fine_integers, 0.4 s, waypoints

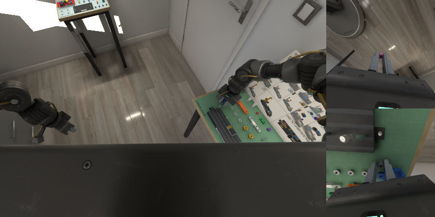R 505 -361 18, 0 0 -100, 79 61 0, 22. L 317 428 129, 0 0 -100, 53 85 0, 12. Base. Camera 111 0 798, 42 0 -91, -1 -100 0
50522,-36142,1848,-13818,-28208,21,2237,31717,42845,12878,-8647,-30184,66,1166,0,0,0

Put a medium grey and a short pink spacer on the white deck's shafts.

50535,-36150,2236,-13823,-28209,18,0,31829,42437,13167,-8646,-30184,63,0,1,0,1
